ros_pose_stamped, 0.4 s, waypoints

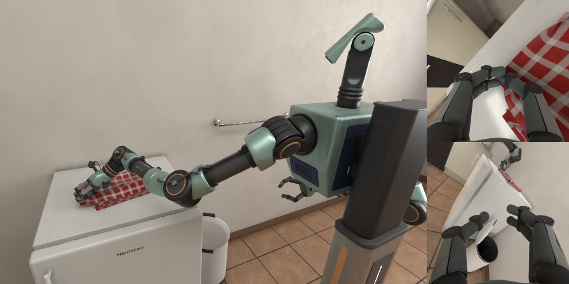R 277 -32 845, 32 94 -12, 70 -15 70, 30, tips 0 -24 145, 12 23 147, -12 23 146. L 488 798 888, 8 75 -65, 68 -52 -51, 0, tips 0 4 142, 12 4 134, -12 -1 137. Camera -395 687 1419, 83 -43 -35, -44 -90 4
right_pose: {position: {x: 0.2770, y: -0.0325, z: 0.8448}, orientation: {x: -0.395, y: -0.635, z: -0.647, w: 0.150}}
right_gripper: {position: 0.0301}
right_thumb: {thumb_x: 0.0000, thumb_y: -0.0241, thumb_z: 0.1455}
right_index: {index_x: 0.0115, index_y: 0.0232, index_z: 0.1467}
right_middle: {middle_x: -0.0115, middle_y: 0.0230, middle_z: 0.1463}
left_pose: {position: {x: 0.4882, y: 0.7978, z: 0.8882}, orientation: {x: -0.852, y: -0.317, z: -0.187, w: 0.372}}
left_gripper: {position: 0.0000}
left_thumb: {thumb_x: 0.0000, thumb_y: 0.0042, thumb_z: 0.1417}
left_index: {index_x: 0.0115, index_y: 0.0041, index_z: 0.1345}
left_middle: {middle_x: -0.0115, middle_y: -0.0015, middle_z: 0.1371}

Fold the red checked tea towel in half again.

right_pose: {position: {x: 0.2769, y: -0.0327, z: 0.8446}, orientation: {x: -0.396, y: -0.635, z: -0.645, w: 0.151}}
right_gripper: {position: 0.0304}
right_thumb: {thumb_x: 0.0000, thumb_y: -0.0243, thumb_z: 0.1459}
right_index: {index_x: 0.0115, index_y: 0.0240, index_z: 0.1459}
right_middle: {middle_x: -0.0115, middle_y: 0.0225, middle_z: 0.1463}
left_pose: {position: {x: 0.4931, y: 0.7968, z: 0.8781}, orientation: {x: -0.854, y: -0.328, z: -0.200, w: 0.350}}
left_gripper: {position: 0.0003}
left_thumb: {thumb_x: 0.0000, thumb_y: -0.0177, thumb_z: 0.1239}
left_index: {index_x: 0.0115, index_y: 0.0084, index_z: 0.1332}
left_middle: {middle_x: -0.0115, middle_y: 0.0087, middle_z: 0.1329}
